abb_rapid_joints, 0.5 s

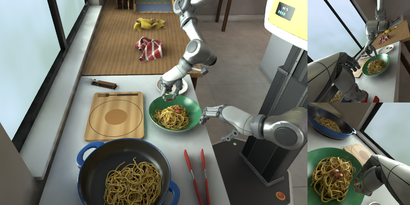R joints 21 54 -78 126 -8 -77 95, 436 -205 72, 1 0 -100, 100 -9 1, 10, tips 15 32 135, 17 69 135, 7 48 73, -11 44 64. L joints 12 55 -58 132 28 -25 9, 416 83 157, 18 -39 -90, -38 82 -43, 69, tips 12 -8 134, 25 -94 135, 6 -94 135, -12 -94 131. Torso joints 815. Base. Camera 816 467 705, -31 -69 -65, -92 40 2
T_ROB_R: MoveAbsJ [21.4,53.5,-77.7,126.2,-7.5,-77.4,94.9], vmax, fine, tool0;
T_ROB_R: g_MoveTo 10.0;
T_ROB_R: Set_thumb [15.4,31.9,134.7];
T_ROB_R: Set_index [16.7,68.5,135.5];
T_ROB_R: Set_middle [6.9,47.7,73.1];
T_ROB_R: Set_ring [-10.9,44.0,64.4];
T_ROB_L: MoveAbsJ [11.6,54.9,-57.8,132.1,28.1,-24.9,9.1], vmax, fine, tool0;
T_ROB_L: g_MoveTo 69.1;
T_ROB_L: Set_thumb [11.7,-8.4,133.8];
T_ROB_L: Set_index [24.9,-93.6,135.5];
T_ROB_L: Set_middle [6.3,-93.9,134.8];
T_ROB_L: Set_ring [-11.6,-94.1,131.2];
Set_torso [814.7];
Set_base [0.0,0.0,0.0];

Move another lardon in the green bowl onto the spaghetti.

T_ROB_R: MoveAbsJ [33.5,60.3,-85.4,125.5,1.1,-49.3,70.3], vmax, fine, tool0;
T_ROB_R: g_MoveTo 0.0;
T_ROB_R: Set_thumb [16.4,38.8,132.7];
T_ROB_R: Set_index [17.7,62.6,133.4];
T_ROB_R: Set_middle [6.9,47.6,72.8];
T_ROB_R: Set_ring [-10.9,44.5,64.2];
T_ROB_L: MoveAbsJ [11.5,54.9,-57.8,132.1,28.1,-24.8,9.1], vmax, fine, tool0;
T_ROB_L: Set_thumb [11.5,-8.5,133.8];
T_ROB_L: Set_index [24.7,-94.1,135.2];
T_ROB_L: Set_middle [6.6,-93.9,135.0];
T_ROB_L: Set_ring [-11.3,-94.1,131.3];
Set_base [0.0,0.1,0.0];
